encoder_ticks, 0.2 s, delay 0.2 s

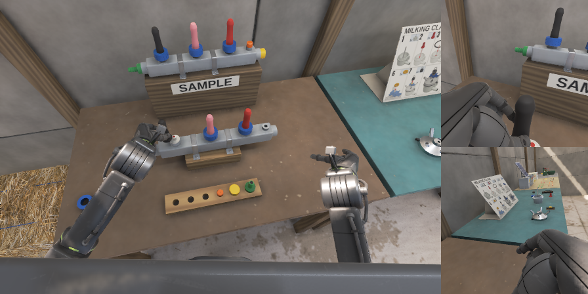R joints -21 11 2 131 -25 -65 103, 431 -311 185, 73 16 -67, 21 -98 0, 60, tips 13 -11 103, 13 88 104, 5 37 62, -9 34 55, -18 32 51. L joints -1 27 -22 127 -11 -71 100, 488 177 201, 53 -44 -73, -64 -77 0, 8, tips 13 -23 104, 14 -50 105, 6 -38 53, -8 -35 47, -18 -35 43. Torso joints 855. Base. Head 1 58. Camera 121 1 710, 53 1 -85, 1 -100 0
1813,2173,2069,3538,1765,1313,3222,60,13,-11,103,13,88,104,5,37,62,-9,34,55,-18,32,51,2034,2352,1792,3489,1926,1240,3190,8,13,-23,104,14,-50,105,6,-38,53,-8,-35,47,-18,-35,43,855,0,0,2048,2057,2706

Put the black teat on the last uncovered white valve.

1812,2174,2069,3539,1765,1314,3223,60,13,-10,103,13,89,104,5,36,62,-9,34,55,-18,32,51,2069,2334,1771,3445,1940,1264,3175,0,15,-34,102,15,-40,101,6,-38,53,-9,-36,47,-18,-35,43,855,0,0,2048,2057,2706
